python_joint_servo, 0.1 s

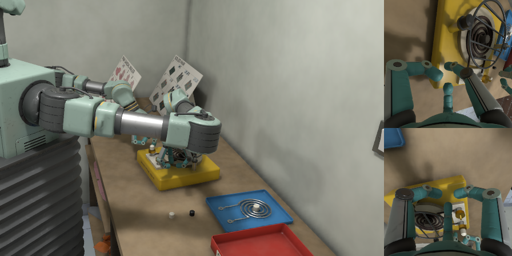R joints 80 67 -87 118 -129 105 94, 411 -343 98, 0 0 -100, -25 97 0, 26, tips 0 -21 132, 18 10 132, -18 11 133. L joints 75 6 -87 79 -118 61 -22, 543 -165 80, 13 -57 -81, 18 -79 59, 10, tips 0 -1 146, 16 -9 108, -17 -9 108. Torso joints 357. Base. Camera -585 -945 756, 81 44 -40, 50 -86 8
right.servo_j([1.402, 1.162, -1.511, 2.064, -2.259, 1.838, 1.638])
right.gripper.move(0.026)
right.move_thumb(0.000, -0.021, 0.132)
right.move_index(0.018, 0.010, 0.132)
right.move_middle(-0.018, 0.011, 0.133)
left.servo_j([1.312, 0.112, -1.519, 1.377, -2.060, 1.072, -0.390])
left.gripper.move(0.010)
left.move_thumb(0.000, -0.001, 0.146)
left.move_index(0.016, -0.009, 0.108)
left.move_middle(-0.017, -0.009, 0.108)
torso.move(0.357)
base.move(0.000, 0.000, 0.000)

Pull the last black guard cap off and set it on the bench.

right.servo_j([1.449, 0.998, -1.512, 1.905, -2.251, 1.881, 1.567])
right.move_index(0.018, 0.011, 0.132)
left.move_thumb(0.000, 0.000, 0.146)
left.move_index(0.016, -0.010, 0.109)
base.move(0.000, 0.000, 0.001)
